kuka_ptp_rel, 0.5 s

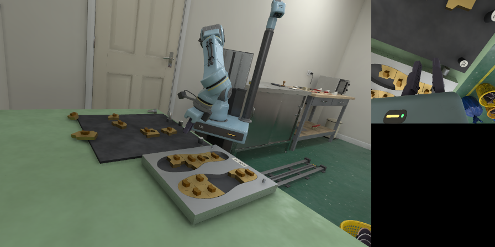R joints 11 46 28 85 -64 76 -75, 636 -6 83, -2 -31 -95, -100 7 0, 24. Torso joints 402. Camera 1356 172 336, -92 -25 -31, -31 94 17

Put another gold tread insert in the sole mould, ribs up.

PTP_REL {A1 5.04, A2 -4.28, A3 -5.30, A4 10.68, A5 0.65, A6 1.85, A7 16.95}
